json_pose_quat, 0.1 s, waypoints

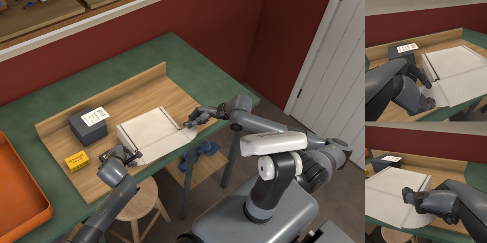R 513 -242 107, 3 53 -85, 100 -8 -1, 0, tips 78 53 100, 25 65 125, 6 44 75, -13 40 67. L 536 38 110, -5 -52 -85, -100 8 1, 10, tips 17 -28 124, 25 -65 125, 6 -44 75, -13 -40 67. Base. Camera -96 396 1167, 48 -45 -76, -63 -77 6
{"right": {"position": [0.513, -0.242, 0.107], "rotation": [0.190, -0.705, -0.653, -0.201], "gripper": 0.000, "thumb": [0.078, 0.053, 0.100], "index": [0.025, 0.065, 0.125], "middle": [0.006, 0.044, 0.075], "ring": [-0.013, 0.040, 0.067]}, "left": {"position": [0.536, 0.038, 0.110], "rotation": [0.203, 0.652, -0.707, 0.183], "gripper": 0.010, "thumb": [0.017, -0.028, 0.124], "index": [0.025, -0.065, 0.125], "middle": [0.006, -0.044, 0.075], "ring": [-0.013, -0.040, 0.067]}, "base": [0.000, 0.000, 0.000]}

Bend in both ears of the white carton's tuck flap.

{"right": {"position": [0.514, -0.243, 0.107], "gripper": 0.001, "thumb": [0.078, 0.054, 0.100], "middle": [0.006, 0.044, 0.074], "ring": [-0.013, 0.040, 0.066]}, "left": {"position": [0.537, 0.039, 0.109], "rotation": [0.202, 0.652, -0.707, 0.184], "index": [0.026, -0.065, 0.125], "middle": [0.006, -0.044, 0.074]}, "base": [0.001, 0.000, 0.001]}
